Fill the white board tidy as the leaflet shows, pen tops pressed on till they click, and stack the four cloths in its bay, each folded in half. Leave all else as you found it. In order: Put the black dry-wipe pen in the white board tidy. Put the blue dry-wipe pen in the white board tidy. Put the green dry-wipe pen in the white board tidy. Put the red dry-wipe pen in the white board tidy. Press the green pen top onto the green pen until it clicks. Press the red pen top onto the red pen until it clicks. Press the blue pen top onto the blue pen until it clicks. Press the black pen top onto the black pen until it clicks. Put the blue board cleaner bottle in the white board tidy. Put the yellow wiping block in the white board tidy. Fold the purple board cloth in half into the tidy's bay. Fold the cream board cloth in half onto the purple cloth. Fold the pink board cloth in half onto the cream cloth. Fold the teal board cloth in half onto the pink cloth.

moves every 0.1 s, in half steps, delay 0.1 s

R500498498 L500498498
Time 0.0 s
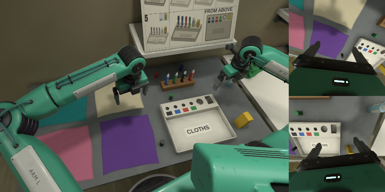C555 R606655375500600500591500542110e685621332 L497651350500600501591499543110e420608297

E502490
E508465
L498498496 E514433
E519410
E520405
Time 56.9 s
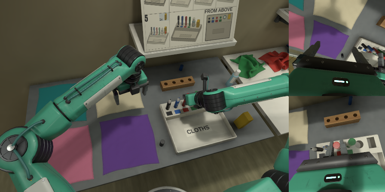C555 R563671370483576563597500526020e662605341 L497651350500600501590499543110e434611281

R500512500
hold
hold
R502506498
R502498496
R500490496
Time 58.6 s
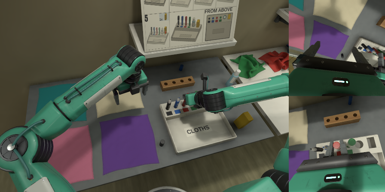C555 R563671370483576563597500526020e662605341 L497651350500600500590500543110e434611281

hold
hold
R498498496500500498512
hold
R500498496500500500500
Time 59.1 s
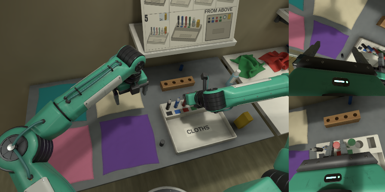C555 R563671370484576562597500526031e662605341 L497651350500600500590500543110e434611281

hold
hold
hold
R498482498
R498464500
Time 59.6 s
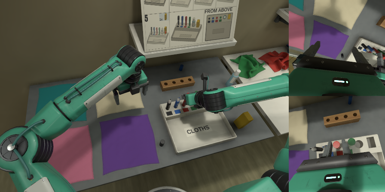C555 R564671370484577562597500526032e663605340 L497651350500600500590500543110e434611281

R500448500e505476488
R504440504500500500503
R516454527
R531476550
R542494565
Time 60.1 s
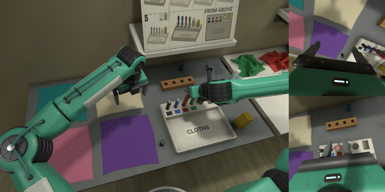C555 R566658374483577562597500526035e668603336 L497651350500600501590499543110e434611281

R546502569502500500505
R548506571e531522482
R546508571
R538516572
R528528572
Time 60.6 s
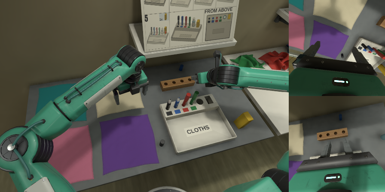C555 R578660392483576562597500526040e676608331 L497651350500600501590499543110e434611281

R512542569
R500550564
R492556560
R486554557e458502533
R483546555
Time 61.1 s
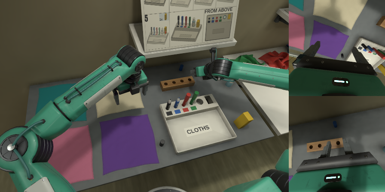C555 R581672412484577562597500526040e672613336 L497651350500600501590500543110e434611281

R481536551
R481532551
R479526551
R479524553
R479524551
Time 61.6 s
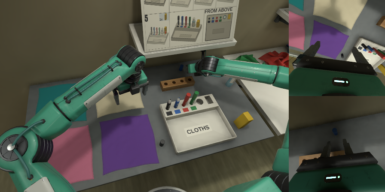C555 R577683428484577562597500526040e661614344 L497651350500600501590500543110e434611281

R484518539
R490510525
R495502512e479498509
hold
R498496498
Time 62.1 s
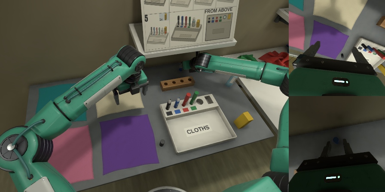C555 R574688438483576562597500526040e652615349 L497651350500600500590500543110e434611281

hold
R500500500500500500497
R496514508500500500497
R493528516500502500497
R491534521
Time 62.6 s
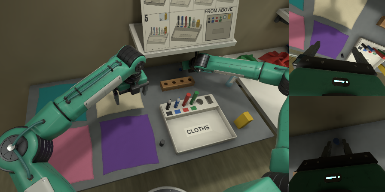C555 R573691440483576562597500526035e651616349 L497651350500600501590500543110e434611281

R491532521
R495518510500500500500
R498502500
hold
hold
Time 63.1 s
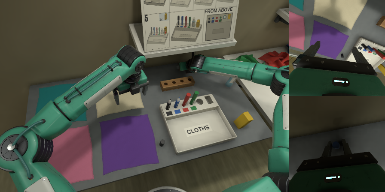C555 R572697443484577562597500525035e646619352 L497651350500600501590500543110e434611281

R498498498500500500465
hold
hold
hold
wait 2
R502486494
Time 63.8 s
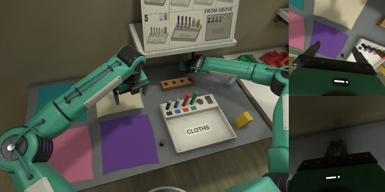C555 R572697443484577562597500525021e646620352 L497651350500600500590500543110e434611281

R503474488
R505464478
R508456466
R515452449500498500500
R520452435
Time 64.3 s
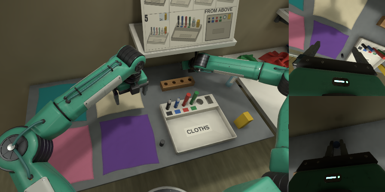C555 R574689438484577562597500526021e651616349 L497651350500600500590500543110e434611281

R522454429e548480471
R521454427
R516454429
R514450431
R506444434
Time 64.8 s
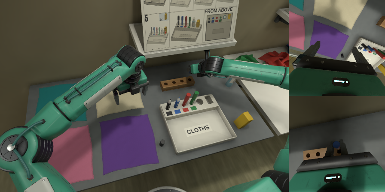C555 R579676419483576562597500526021e666612340 L497651350500600500590499543110e434611281

R496440438
R486440439
R478444437e496474494
R464456438e484470503
R450470437e469472514
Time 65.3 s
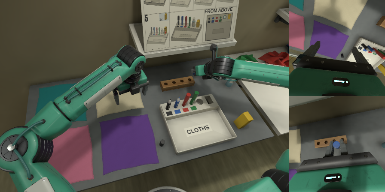C555 R576661402483576562597500526021e672608334 L497651350500600500590500543110e434611281

R442480438e459472522
R438486440e450472525
R438490440e444470525
R440492440
R448492437
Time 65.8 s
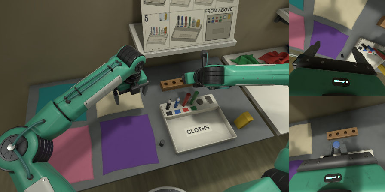C555 R558656384483576562597500526021e659598340 L497651350500600500590500543110e434611281

R462496432
R480502429
R494508434
R499516456e486496505
R499524480e488498505
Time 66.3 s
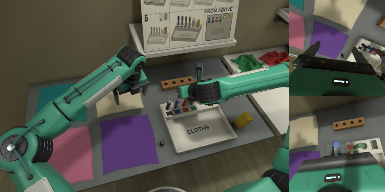C555 R553658368483576562597500526021e653596342 L497651350500600501590500543110e434611281

R498522492e492506507
R500514496
R500506498
hold
hold
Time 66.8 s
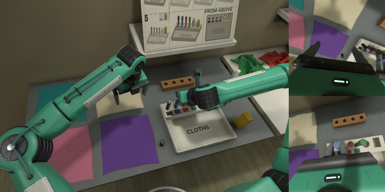C555 R553662367483576562597500526021e651596344 L497651350500600501590500543110e434611281

R498502498
R498508498
R498514496
R500516496
R500518498
R500520498
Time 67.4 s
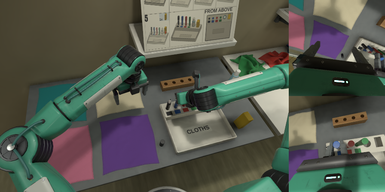C555 R552665367483576562597500526021e650598345 L497651350500600501590499543110e434611281

R498518498
R498514498
R498508498
R500506496
R500506498
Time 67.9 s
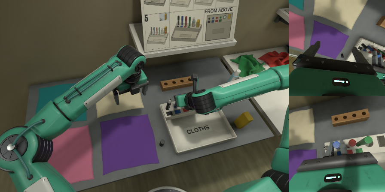C555 R552670367483576562597500526021e649600346 L497651350500600501590500543110e434611281

R500508500
R498510500
R498512500
hold
hold
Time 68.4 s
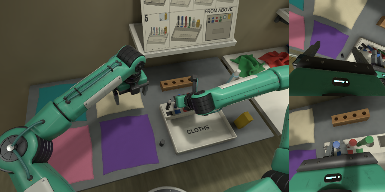C555 R552671367483576563597500526020e649601347 L497651350500600501590499543110e434611282

R502504498
R502498496
R500490496
R500484496
R498486496
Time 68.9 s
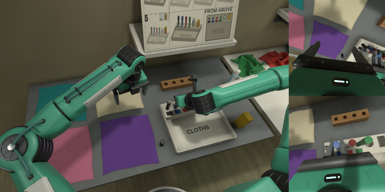C555 R552670367483576562597500526020e649601346 L497651350500600500590500543110e434611281

hold
R498496496498500500500
hold
hold
R500506496
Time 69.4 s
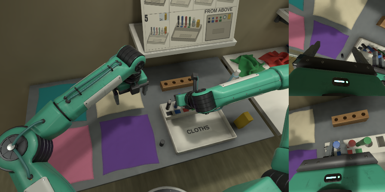C555 R552669367483576562597500526020e649600346 L497651350500600500590500543110e434611281

R500514496
hold
hold
hold
R498498496500500500512
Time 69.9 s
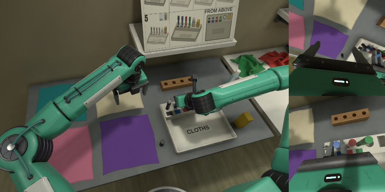C555 R552671367483576562597500526020e649601346 L497651350500600500590500543110e434611281

hold
hold
R500498498
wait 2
R500484496498500500500e498486494
R500466494
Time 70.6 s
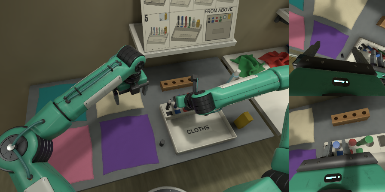C555 R552671367483576562597500526032e649601346 L497651350500600501590500543110e434611281

R500450492496500498500
R499444490494500498500
R493456476490500497500
R484476459486500495504
R476496438480500493500
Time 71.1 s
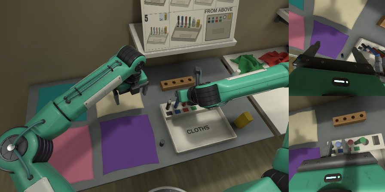C555 R552659363484581557597500526032e649593343 L497651350500600501590500543110e434611281

R469508424474500492506
R465514418472500492500e439480512
R467516418472500492504
R469516420472500492500
R471520424470500492500
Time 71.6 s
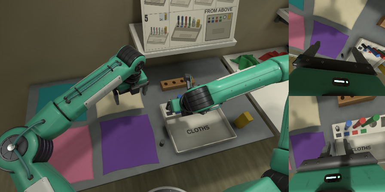C555 R543662342491593536597500526044e633589347 L497651350500600500590500543110e434611281

R474528430476500495500
R478538439482500495500
R481546445484500495500e449516515
R485554451486500497500e453522515
R489556453488500497500
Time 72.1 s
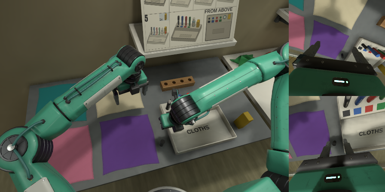C555 R536673325496598517597499526044e619592351 L497651350500600501590499543110e434611281

R491554455488500497500
R492544465490500497500
R493530476494500500500
R497514486496500500500
hold
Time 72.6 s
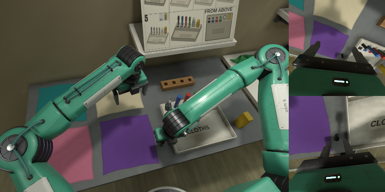C555 R534685317498600509597500526044e611598354 L497651350500600500590499543110e434611281

hold
R500520506502500502500
R497542512502500502492
R500548508e490526507
R500544504
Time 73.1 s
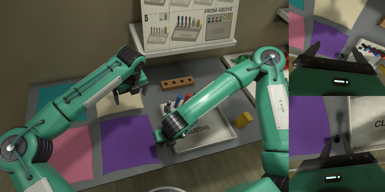C555 R533690318497600508597500526044e610602355 L497651350500600501590499543110e434611281

R500526500
hold
hold
hold
R500500498
hold
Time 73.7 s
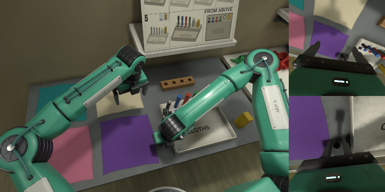C555 R533696318497600509597500526036e609605356 L497651350500600501590499543110e434611281

hold
hold
R500498498500500500465
hold
hold
hold
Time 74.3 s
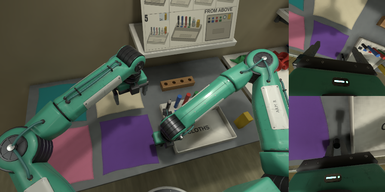C555 R533696318497600508597500526021e609605356 L497651350500600501590499543110e434611281

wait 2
R500482498
R502464500
R504450502
R504440506
R511434517
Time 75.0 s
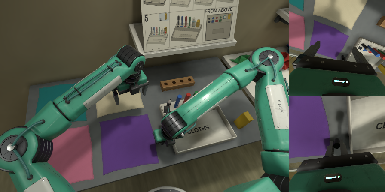C555 R534690319497600509597500526020e612602355 L497651350500600501590499543110e434611281

R518436531e549470487
R525436542
R529438548
R531438552
R529438554
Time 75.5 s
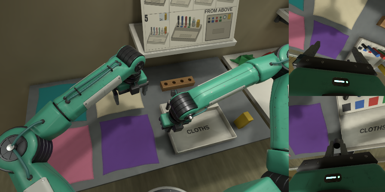C555 R540670330497600508597501526020e630594350 L497651350500600501590499543110e434611281

R525446558
R516456563e531494488
R504470568502500498500
R494482572
R487492573
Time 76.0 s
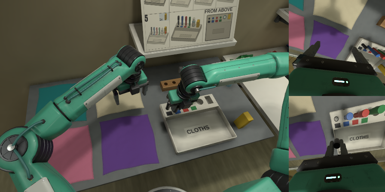C555 R545659345498600508597500526020e638593347 L497651350500600501590499543110e434611281

R486498569
R489506549
R494514528
R497516510e494504504
R500514502
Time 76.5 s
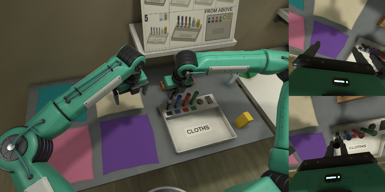C555 R542660362498600508597500526020e636597350 L497651350500600500590499543110e434611281

R500506498
hold
hold
R500504496
R500508496
